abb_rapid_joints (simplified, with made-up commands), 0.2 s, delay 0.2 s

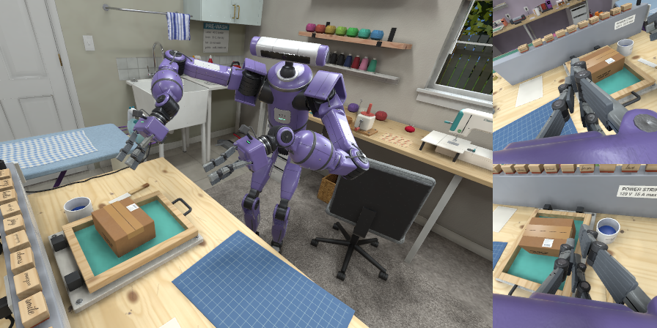R joints 114 90 -96 104 -138 39 97, 769 -338 175, 82 -4 -57, -26 -92 -31, 4. L joints 77 47 -32 103 -138 49 22, 765 -15 223, 75 -56 -36, -61 -79 -4, 3. Torso joints 402. Camera 1321 286 627, -82 -30 -50, -39 92 9
T_ROB_R: MoveAbsJ [113.9,89.5,-95.7,103.6,-137.9,38.8,97.2], v10, fine, tool0;
T_ROB_R: g_MoveTo 3.5;
T_ROB_L: MoveAbsJ [77.4,47.3,-31.6,102.8,-137.8,49.0,21.6], v10, fine, tool0;
T_ROB_L: g_MoveTo 3.0;
Set_torso [401.8];

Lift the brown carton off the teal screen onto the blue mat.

T_ROB_R: MoveAbsJ [112.1,83.5,-96.8,94.8,-138.8,36.3,101.5], v200, fine, tool0;
T_ROB_R: g_MoveTo 0.0;
T_ROB_L: MoveAbsJ [83.2,34.1,-35.5,83.5,-145.6,45.8,23.9], v400, fine, tool0;
T_ROB_L: g_MoveTo 0.0;
Set_torso [403.3];
